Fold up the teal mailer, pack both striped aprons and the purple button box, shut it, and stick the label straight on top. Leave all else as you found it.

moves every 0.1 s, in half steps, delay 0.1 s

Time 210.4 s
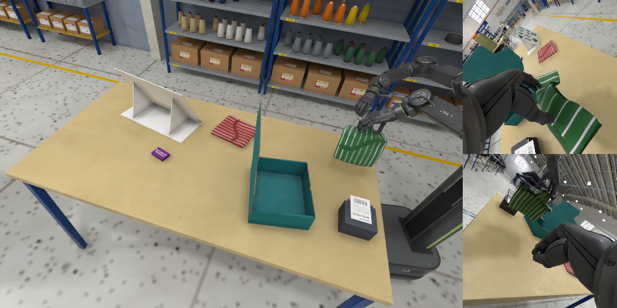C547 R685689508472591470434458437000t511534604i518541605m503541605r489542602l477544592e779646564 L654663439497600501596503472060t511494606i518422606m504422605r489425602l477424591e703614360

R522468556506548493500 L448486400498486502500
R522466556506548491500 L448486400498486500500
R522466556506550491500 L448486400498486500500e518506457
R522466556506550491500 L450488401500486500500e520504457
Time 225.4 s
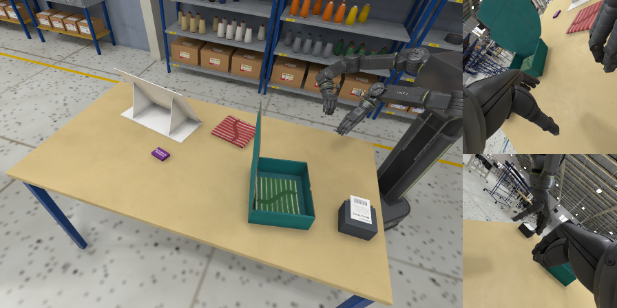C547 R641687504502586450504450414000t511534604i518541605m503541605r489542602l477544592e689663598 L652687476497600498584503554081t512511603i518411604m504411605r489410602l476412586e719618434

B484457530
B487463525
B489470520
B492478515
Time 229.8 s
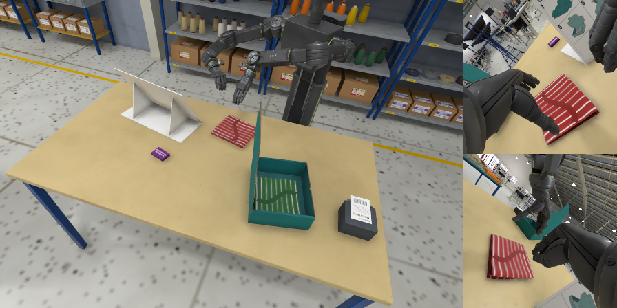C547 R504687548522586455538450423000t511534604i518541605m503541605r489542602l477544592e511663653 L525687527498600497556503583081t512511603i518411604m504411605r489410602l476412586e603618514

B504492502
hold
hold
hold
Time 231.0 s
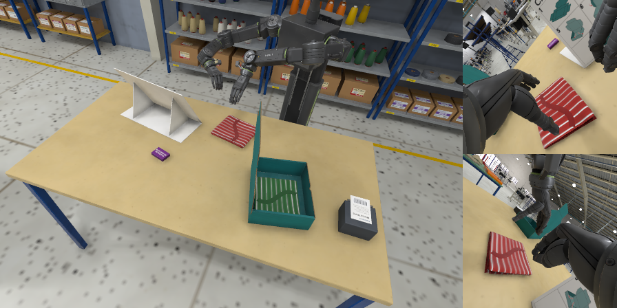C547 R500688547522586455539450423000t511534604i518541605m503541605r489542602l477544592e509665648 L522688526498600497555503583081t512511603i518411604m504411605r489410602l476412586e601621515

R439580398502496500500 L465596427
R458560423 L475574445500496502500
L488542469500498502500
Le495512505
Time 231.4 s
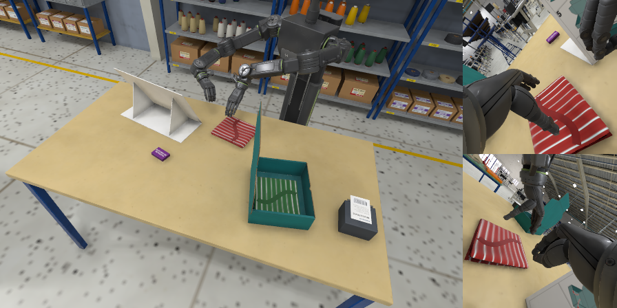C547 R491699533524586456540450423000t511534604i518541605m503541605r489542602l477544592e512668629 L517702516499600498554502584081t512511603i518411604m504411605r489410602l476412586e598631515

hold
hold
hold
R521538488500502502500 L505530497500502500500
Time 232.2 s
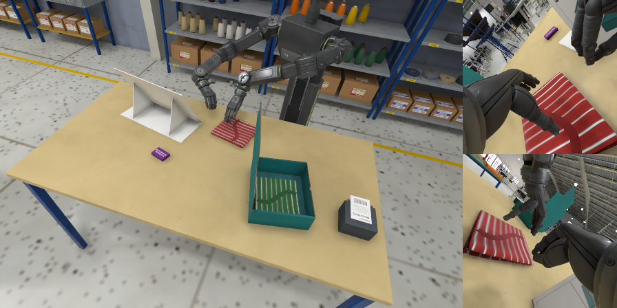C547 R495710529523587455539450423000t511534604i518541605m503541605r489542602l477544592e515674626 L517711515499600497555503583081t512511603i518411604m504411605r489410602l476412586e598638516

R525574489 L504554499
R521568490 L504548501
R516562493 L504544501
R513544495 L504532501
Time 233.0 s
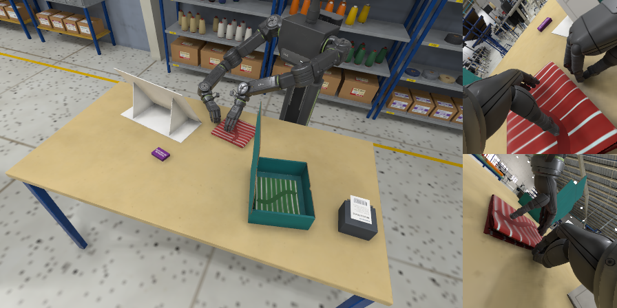C547 R500727527522587455538450422000t511535604i518541605m503541605r489542602l477544592e520679621 L518723515498600497556503583081t512511603i518411604m504410605r489410602l476412586e597645517

Lt501499500m499500501
R502500498
R510502494
R517502487t500504499
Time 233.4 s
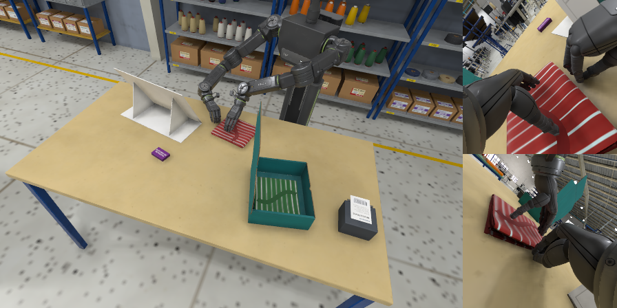C547 R500727527522587455538450422000t511535604i518542605m503541605r489542602l477544592e520679620 L517723515498600497556504583081t512511603i518411604m503410605r489410602l476412586e597645517

R524502483t501514495i499492497m500497498 Lt501498501
R529502482t503524488i498486494m501493496 Lt502498501
R533502481t502518492i499493497m501495498
R533498481t501508497i500501500m500498499 Lm501500501
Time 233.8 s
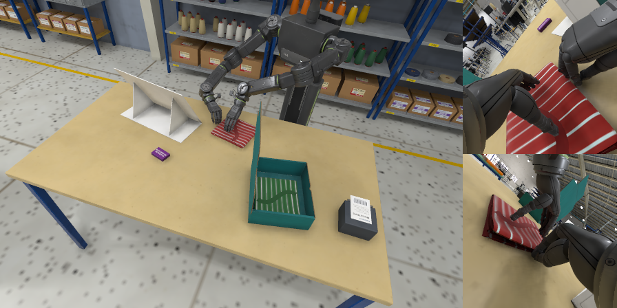C547 R503727525522587455538450422000t510537603i517535603m504541605r489542602l477544592e521680620 L517723515498600496556504583081t510511603i518411604m502410605r489410602l476412586e597645517

R528490484t501500500i501505502m499500500
R523482487 L504504501t506497501m502501501
R519476488 Lm502503501
R519472490t501502499i502506502 Lt507497501
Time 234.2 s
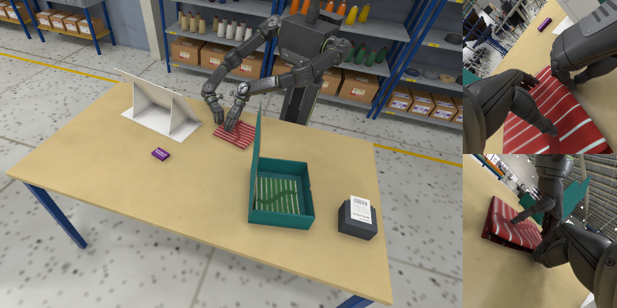C547 R506725523522587456538450422000t509534604i517535602m503542605r489542602l477544592e521680621 L517723515498600497556504583081t510511603i518411604m503407605r489410602l476412586e597645517

R519470490 Lt507497501m501504501
R517472489 Lt507497501m501505501
R514478491 Lt507497501
R511488494t501502499i502506503m500501500 L502504500t507497501m501505501
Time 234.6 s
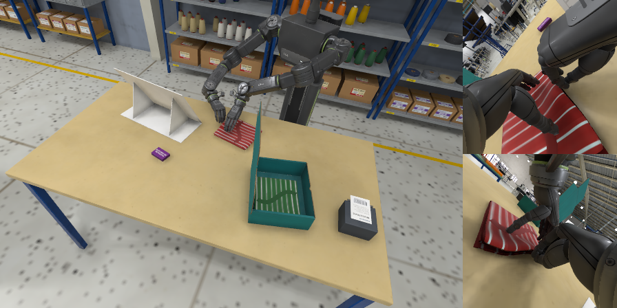C547 R507721522522587455538450422000t509534603i518535602m503541605r489542602l477544592e520679622 L518723514498600497556503583081t512510603i518411604m504408605r489410602l476412586e597645517

Lt507496501
Ri502507503 Lm501506500
Lt505497500
Rt500501500
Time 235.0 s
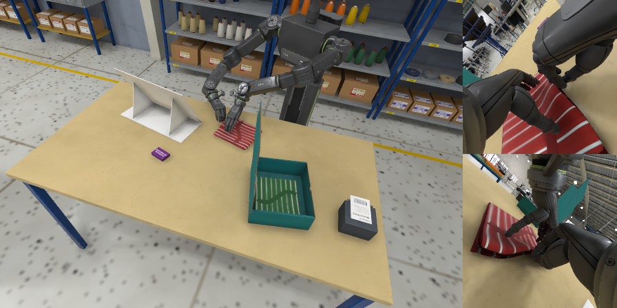C547 R507720522522587455538450422000t509534603i518535602m503542605r489542602l477544592e520679623 L518723514499600497556503583081t514509603i518411604m504411605r489410602l476412586e597645517

Lt506498500m500504501
Lt501489503i500504501m499507501r500505500l500503502
Lt499484502i500509501m499511500r500511500l500507504
Rt500501499 Lt498490502i500510501m499513500r500512500l501509504
Lt499493501i500511500m500513500r500512500l501510504
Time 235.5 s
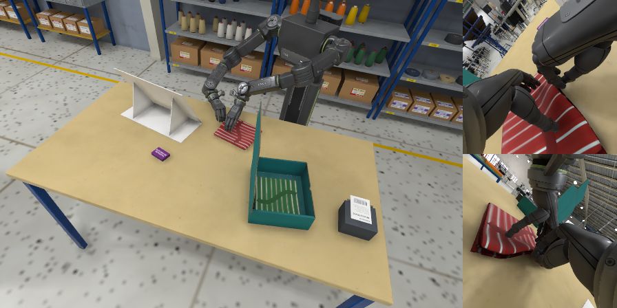C547 R508720522522587455538450422000t508534603i518536602m503543605r489542602l477544592e520679623 L517722515499600498556503583073t513506604i518420605m503420605r489422602l477421590e597645517

Rm500499500 Lt500489501i500504501m500500501r500512500l500509502
Ri502506503 Lt500485501i500498500r500511500l500509501
Lt500484501r500505500
Lt500485501r500503500l500504500
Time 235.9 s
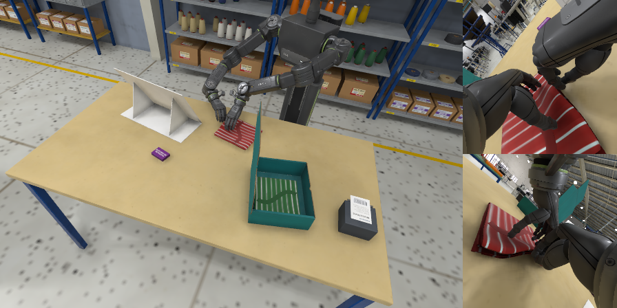C547 R508720522522587455538450422000t508534603i518535603m503542605r489542602l477544592e520679622 L518722515499600498556503583070t512502604i518419605m503419605r489433602l477430592e597645517

Lt500486501
Lt501489501i500505501m500502500r500492500l500492500
Lt502476499i500512501m501506499
Rm501498499 Lt503464496i500519501m501510500
Lt503463495
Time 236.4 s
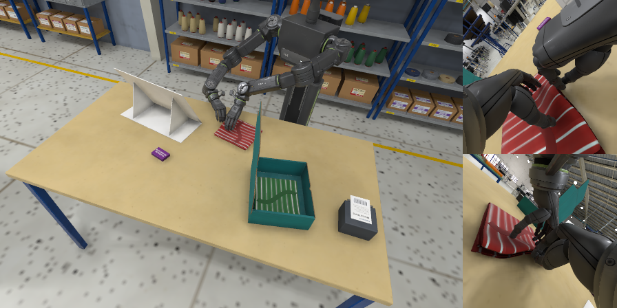C547 R508720522522587455538450422000t508534603i518535603m503542605r489542602l477544592e520679622 L517722515499600498556502583061t512495604i518422606m503421605r489425602l477424591e597645517

Lt503466493i499520499m500511499r500502500l500502500
Rt501502500 Lm500512499
Li499521499
Lr500501500
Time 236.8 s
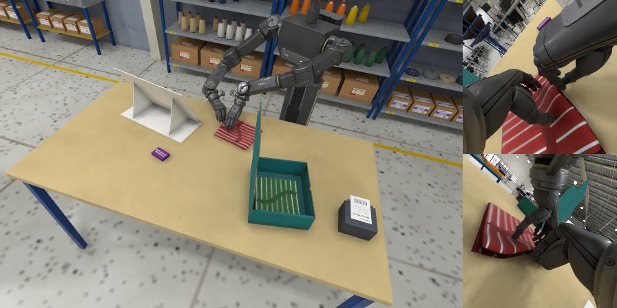C547 R508720522522587455538450422000t509534603i518535603m503542605r489542602l477544592e520679622 L517722515499600498556502583060t512494604i517422606m503421605r489427602l478429593e597645517

Ri502506502
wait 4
R504498499 L504506501
R498494502 L504502501
R490488508 L504496501
R478478516e486484509 L504486501
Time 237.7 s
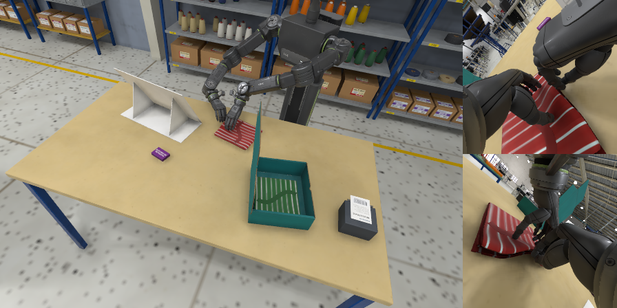C547 R507720522522587455538450422000t509534603i519537603m503542605r489542602l477544592e519679623 L517722515499600498556502583060t512494604i517422606m503421605r489428602l478428593e598645517

R468468524 L502476500
R461462530i500501500 L502466500
R456450533i499500500 L502452500
R449434538i499499500 L504428501e509456488
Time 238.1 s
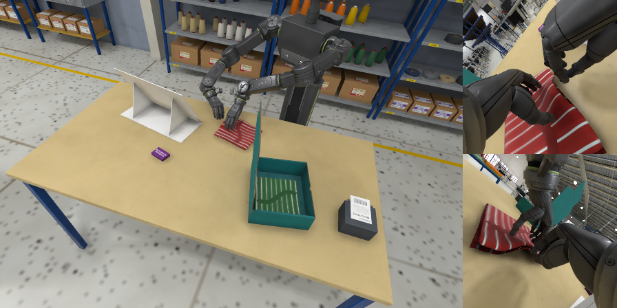C547 R502716525522587455538450422000t510534603i520541605m503542605r489542602l477544592e516676626 L517719515498600498556503583060t513494604i517422606m503421605r489428602l477428593e598642516

R443412543i499499500 L502402498e509440486
R437396545 L504380499e511428486
R443400543i499499500 L504384501e510432490
R462428531 L503416503t501467493
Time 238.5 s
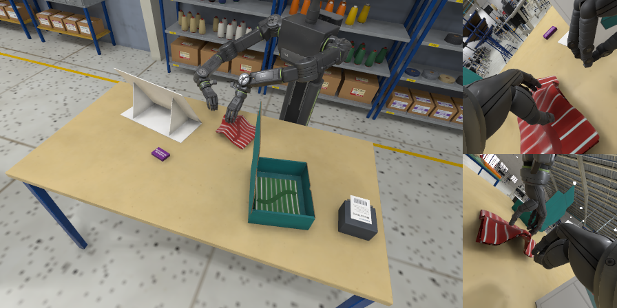C547 R493703531522587455538450422000t510534603i519541605m503542605r489542602l477544592e512669630 L517705514498600497556503583059t513494604i518422606m503421605r489428602l477428592e600632513

L504452501
R494484507i499498499
Rt499502499 L502492498
hold
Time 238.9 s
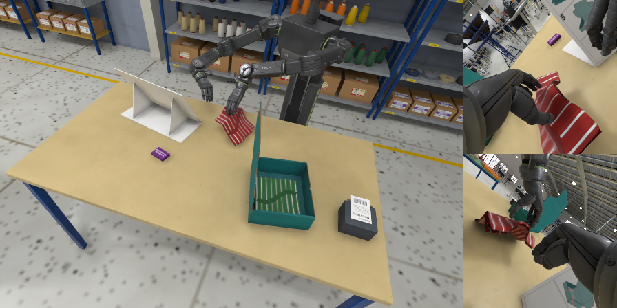C547 R489696534522587455538450422000t509534603i518540605m504542605r489542602l477544592e510666631 L518697515498600497556503583059t511494604i518422606m503421605r489428602l477427592e601629513

Rt499503500
hold
hold
hold
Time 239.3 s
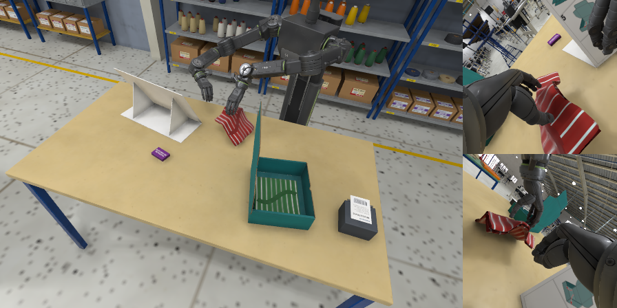C547 R489696534522587455538450422000t509535604i518540605m503542605r489542602l477544592e510666631 L517697515498600497556503583059t511494604i518422606m503421605r489428602l477427592e601629513

hold
L504454501
L504410501
R505498503 L504372499e517438496
R505496507500502502500 L509360498500502500500t504467494e520418502
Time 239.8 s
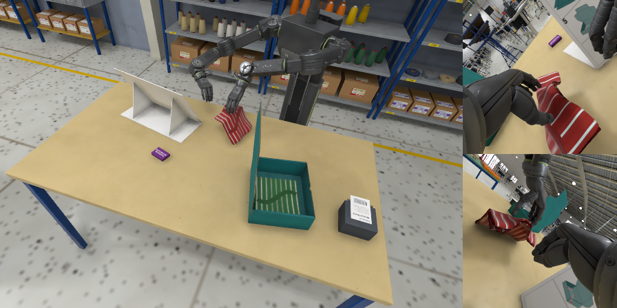C547 R489697534522587455538450422000t509535604i518540605m503542605r489542602l477544592e510666631 L517690515498600497556503583059t511494604i518422606m503421605r489428602l477427592e602624512

R504490519500506500500 L518368492500508500500e531412499
R502482535502510500500 L531384480500514500500e546422488
R503468562504518501500 L551412464500524500500e567444466
R501458586506526501500 L569438448500532500500e592466447
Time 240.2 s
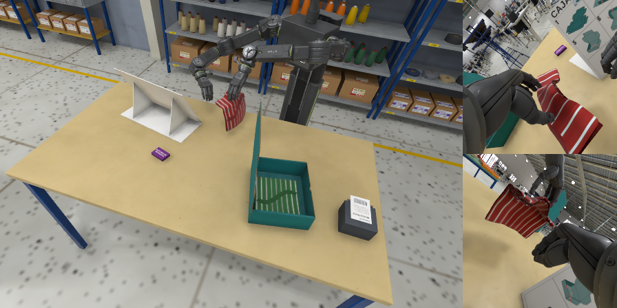C547 R489695537520587455536450421000t509535604i518540605m503542606r489542602l477544592e509666638 L520671513498600497559503581059t513493605i518422606m503421605r489428602l477427592e609612511

R502448609508532500500 L586460437500540500500
R501440623508536500500 L598476429500546500500
R502438630509538498500 L603484424500548500500
R501436633509538498500 L606488421500550500500
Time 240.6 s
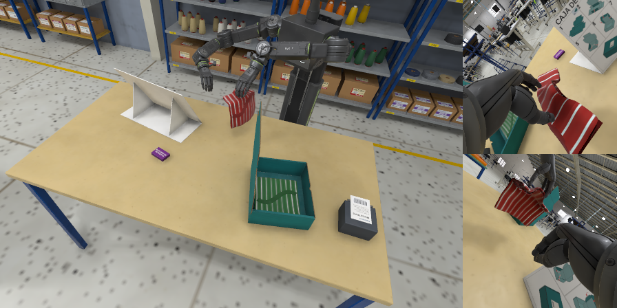C547 R488688554512589456522454414000t509535604i518540605m503542606r489542602l477544592e509659661 L532664504497600498575504566059t513493605i518422605m503421605r489428602l477427592e627610500

R501436633511538498500 L606488421500550500500
R501436633511538498500 L606488421500550500500t501467493
R499436633511538498500 L606488421500550500500
R499436635511540498500 L606488421500550500500
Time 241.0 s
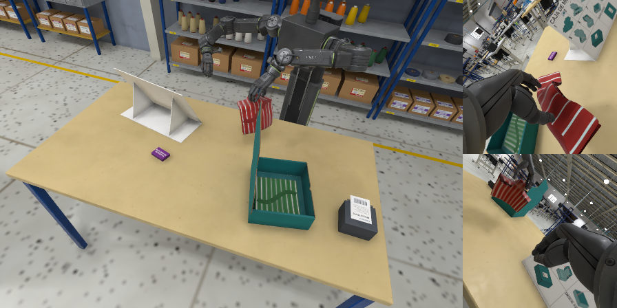C547 R487678574503591459503459409000t509535604i518540605m503542606r489542602l477544592e515645683 L548663492497600498590504544059t512493605i518422605m503421605r489428602l477427592e648615494

R499436635510540500500 L606488421500550500500
R499436635510540500500 L606488421500550500500
R499436635510540500500e597398581 L606488421500552500500e580532501
R497436634511540498500e603408570 L603490422500552500500
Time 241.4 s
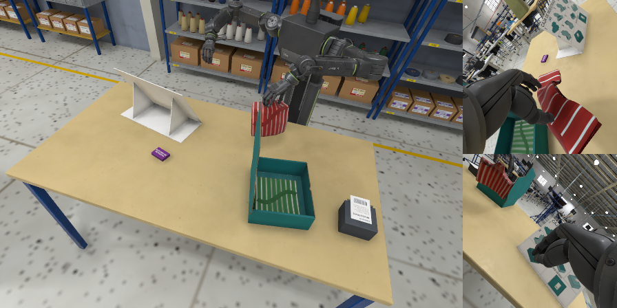C547 R486669595495593463483463409000t509535604i518540605m503542606r489542602l477544592e528626698 L564661480497600500598503519059t512493605i518422606m503421605r489428602l477427592e664621493

R497436634511540498500 L603488422498552500500
R496440628509538498500 L598488427500548500500
R497454596506528499500 L573490447500536500500
L544494469500522500500
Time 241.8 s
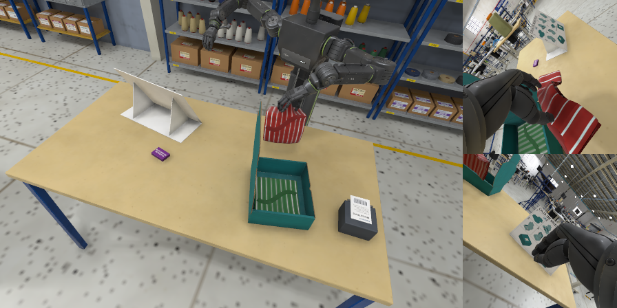C547 R485659615488595470464468412000t509535604i518540605m503542606r489542602l477544592e544615707 L579660468497600501600503493059t512493605i518422606m503421605r489428602l477427592e672625493

R498488526
hold
hold
hold
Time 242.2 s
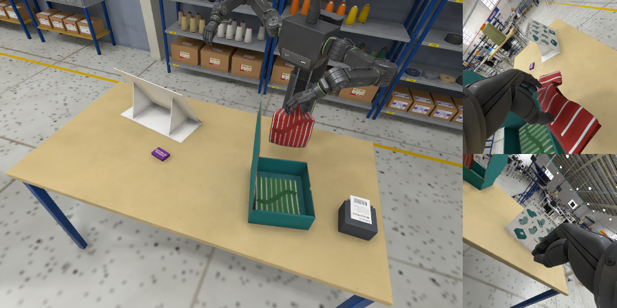C547 R485657619487595472460469414000t509535604i518540605m503542606r489542602l477544592e547614708 L583660465497600501599503486059t512493605i518422606m503421605r489428602l477427592e672626493

hold
hold
hold
R500500502
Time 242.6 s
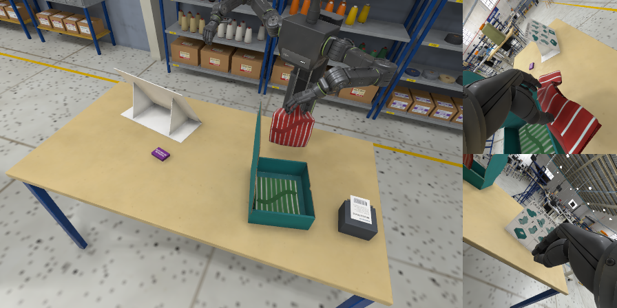C547 R485657620487595472460469414000t509535604i518540605m503542606r489542602l477544592e547614708 L583660465497600501599503486059t512493605i518422606m503421605r489428602l477427592e672626493

hold
hold
R502498502
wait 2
B502502500
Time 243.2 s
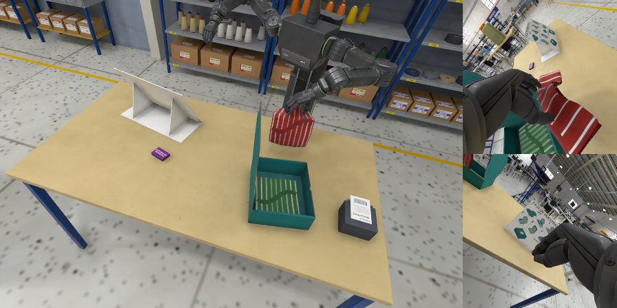C547 R485657620487595472460469414000t509535604i518540605m503542606r489542602l477544592e547614708 L583660465497600501599503486059t512493605i518422606m503421605r489428602l477427592e672626493

B509506500
B520512501
B531519502
B539526502
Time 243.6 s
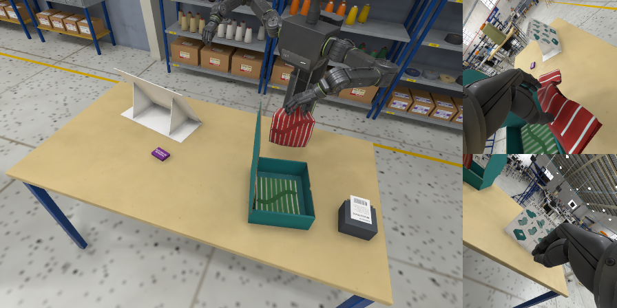C547 R482657610487595471460468414000t509535604i518540605m503542606r489542602l477544592e545614700 L581659455497600500599503486059t512493605i518422606m503421605r489428602l477427592e670626485

B547531502
B552534503
B556536503
B557537503
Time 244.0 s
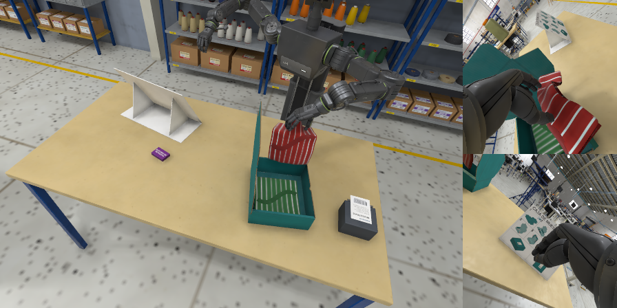C547 R477657582487595472461469413000t509535604i518540605m503542606r489542602l477544592e539614675 L577660428497600501599503487059t512493605i518422606m503421605r489428602l477427592e666626461

B556537502
B553535503
B548531502
B541527502
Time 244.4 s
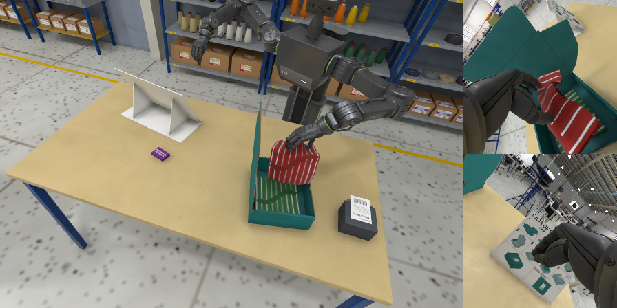C547 R473657558487595472462469413000t509535604i518540605m503542606r489542602l477544592e534614648 L574660405497600501599503488059t512493605i518422606m503421605r489428602l477427592e662626436

B533521502
B523515501
B512508501
hold
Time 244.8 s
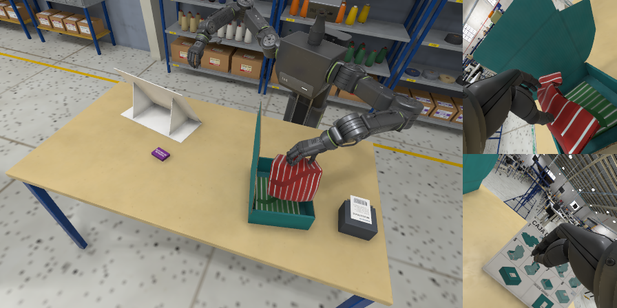C547 R470657545487595472462469413000t509535604i518540605m503542606r489542602l477544592e531614636 L572660393497600501599503488059t512493605i518422606m503421605r489428602l477427592e661626424

hold
hold
hold
hold
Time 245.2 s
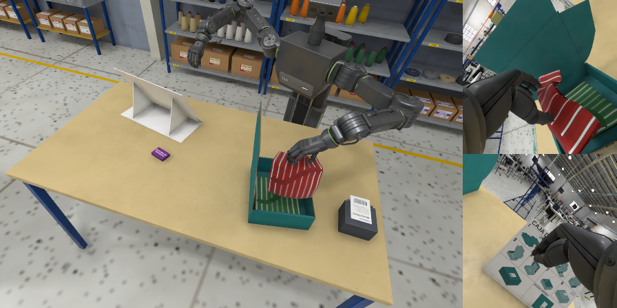C547 R470657546487595471462469413000t509535604i518540605m503542606r489542602l477544592e531614636 L572659394497600501599503488059t512493605i518422606m503421605r489428602l477427592e660626424

hold
hold
Lt503467493i499522499
hold
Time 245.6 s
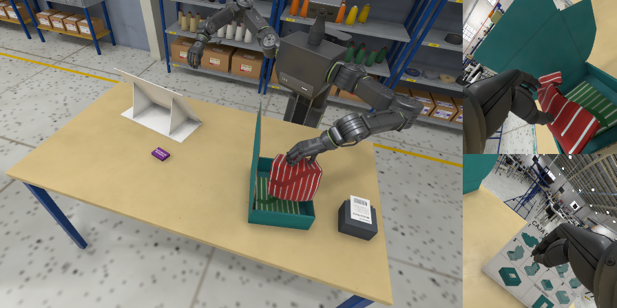C547 R471657546487595471462469413000t509535604i518540605m503542606r489542602l477544592e531614636 L572660394497600501599503488059t512493605i518422606m503421605r489428602l477427592e661626424

hold
hold
L480512479
L463528463
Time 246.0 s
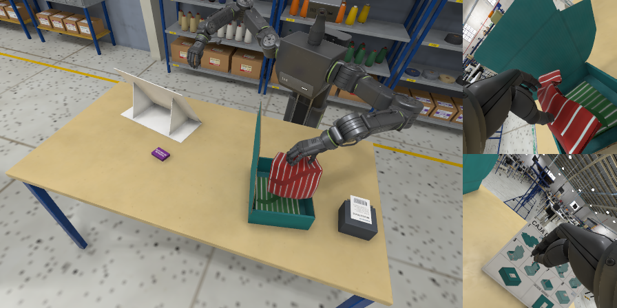C547 R471657546487595471462469413000t509535604i518540605m503542606r489542602l477544592e531614636 L571660392497600501599503488059t512493605i518422605m503421605r489428602l477427592e660626424

L459562464
L467590481
L480610500
L489614514e493536496
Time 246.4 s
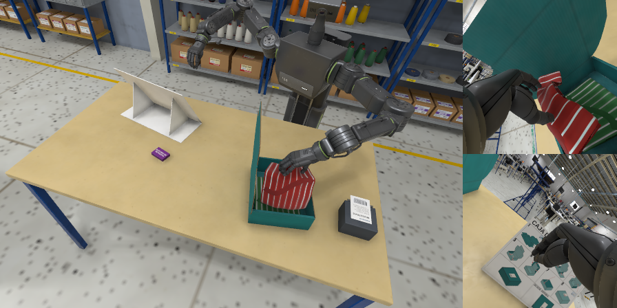C547 R470657546488595472462469413000t509535604i518540605m503542606r489542602l477544592e531614636 L566671389497600501599503488059t512493605i518422606m503421605r489428602l477427592e653630422

L497608530
L502598548
L507586561
L509578570
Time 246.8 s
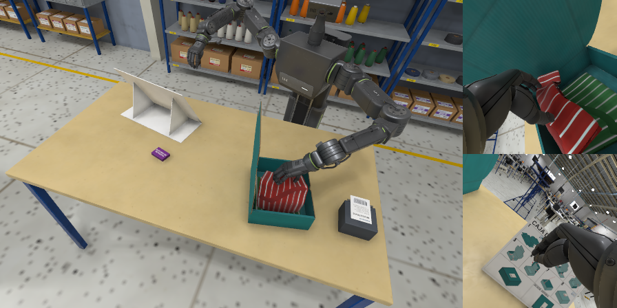C547 R470657546487595471462469413000t509535604i518540605m503542606r489542602l477544592e531614636 L565688394497600500599503488059t512493605i518422605m503421605r489428602l477427592e655635422

L510572574
L510570574
L510566568
L509566559e506510501
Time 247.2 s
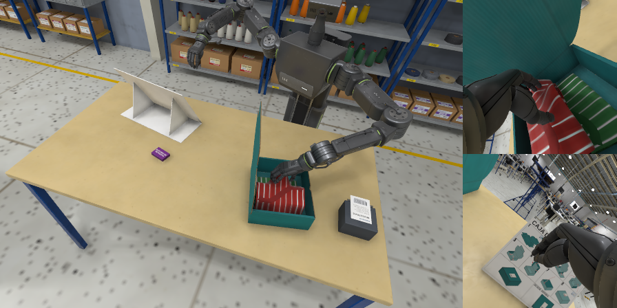C547 R471657546487595471462469413000t509535604i518540605m503542606r489542602l477544592e531614636 L566700406497600500599503488059t513493605i518422605m503421605r489428602l477427592e659638423

L507566551e500510500
L507566544500500500500e496512499
Re498500500 L507566541e496520501
L508564537
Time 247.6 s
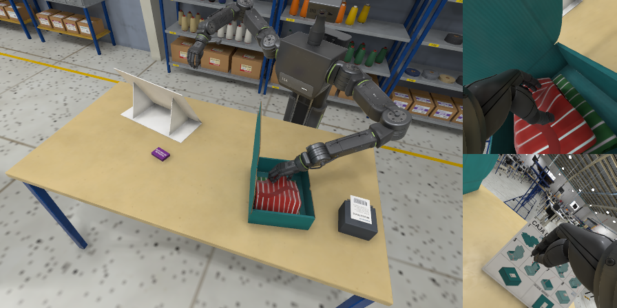C547 R470657546487595471462469413000t509535604i518540605m503542606r489542602l477544592e531615636 L567709412497600500599503488059t513493605i518422605m503422605r489428602l477427592e659640423

L507546526
hold
L503510507
hold
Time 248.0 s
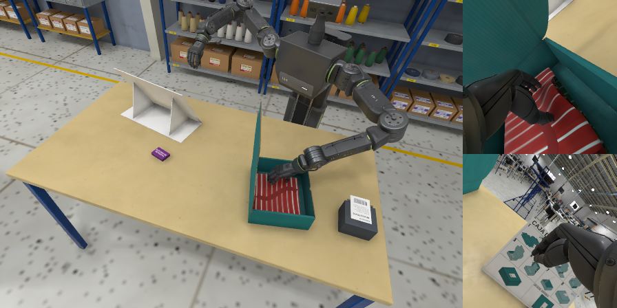C547 R470657546487595471462469413000t509535604i518540605m503542606r489542602l477544592e531614636 L568715415497600500599503488059t512493605i518422606m503422605r489428602l477427592e658642423

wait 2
Lt501475496i499517500m501509499l499498499
Lt500491500i500506501m500503500l500499500
Lt500501500i500499500m500499500r500499500
Lt500501500i500499500m500499500r500498500
Lt500501500i500498500m500498500r500497500l500498499
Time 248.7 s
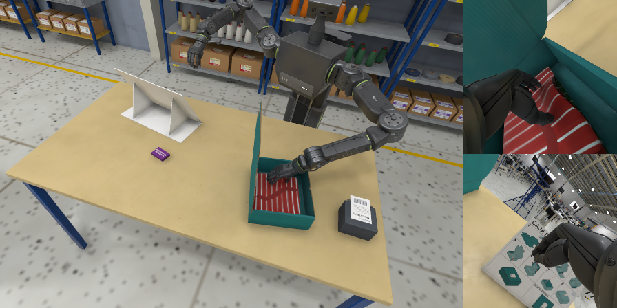C547 R470657546487595471462469413000t509535604i518540605m503542606r489542602l477544592e531614636 L568715415497600500599503488063t512496605i518420606m503420605r489427602l477426592e658642423

Lt500501500i500498500m500498500r500497500l500497499
Lt500506499i500496500m500495500r500494500l500494498
Lt501513499i500490497m500490499r500491500l499490496
Lt501512499i500490497m501490499r500489500
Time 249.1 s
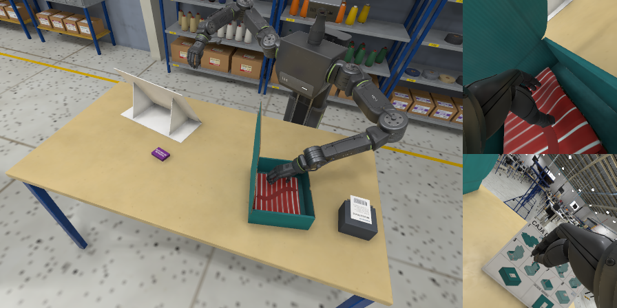C547 R470657546487595471462469413000t509535604i518540605m503542606r489542602l477544592e531614636 L568715416497600500599503488075t512502604i518414605m503414605r489420602l477420590e658642423

Li500494498m501495499l500494497
Lt500502500i500500501m501500501l500497498
Li500503502m500503501
Li500504502m500503501
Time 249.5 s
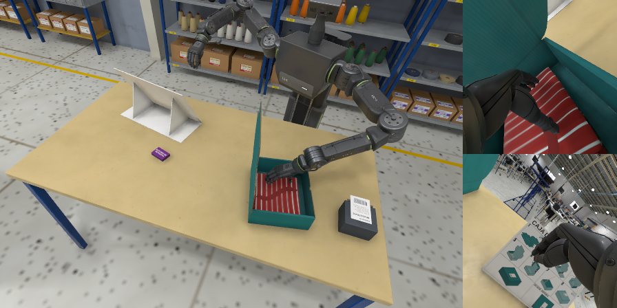C547 R470657546487595471462469413000t509535604i518540605m503542606r489542602l477544592e531614636 L568715416497600500599503488081t512510603i518410604m504410605r489412602l477416588e658642423

Lt500499500
L502494500
L502464500
L502426500
